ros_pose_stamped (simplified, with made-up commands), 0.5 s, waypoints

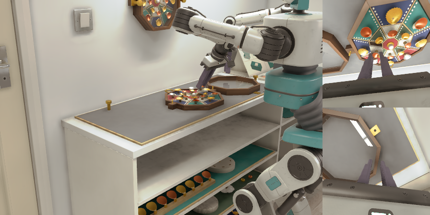R 569 -263 74, 0 0 -100, 75 -66 0, 27. L 475 74 75, 50 1 -87, -2 100 0, 21. Base. Camera -614 1419 550, 67 -67 -32, -71 -71 -1
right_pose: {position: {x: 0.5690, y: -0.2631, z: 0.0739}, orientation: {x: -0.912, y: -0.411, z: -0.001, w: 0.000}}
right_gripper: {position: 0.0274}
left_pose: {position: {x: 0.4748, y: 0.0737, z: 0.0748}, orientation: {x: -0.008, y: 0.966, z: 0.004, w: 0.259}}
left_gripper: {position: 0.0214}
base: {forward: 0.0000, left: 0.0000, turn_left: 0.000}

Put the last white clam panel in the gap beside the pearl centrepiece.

right_pose: {position: {x: 0.5690, y: -0.2630, z: 0.0734}, orientation: {x: -0.909, y: -0.416, z: 0.001, w: -0.002}}
left_pose: {position: {x: 0.4763, y: 0.0746, z: 0.0664}, orientation: {x: -0.009, y: 0.966, z: 0.004, w: 0.260}}
left_gripper: {position: 0.0154}
